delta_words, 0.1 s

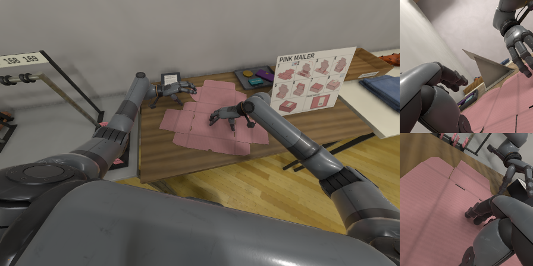R 116 566 399, -6 100 0, -94 -6 33, 96, tips 17 -13 122, 29 106 123, 6 107 124, -18 107 121. L -69 528 564, 72 69 11, -68 72 -10, 96, tips 17 13 122, 29 -105 124, 6 -108 125, -18 -108 121. Base. Head 12 58. Camera 1370, 0 85 53, 100 0 0

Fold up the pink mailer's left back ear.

R down 6t500500500i500500500m500500500 L right 0t501500500i500498500m500500500r500500500 B500500500
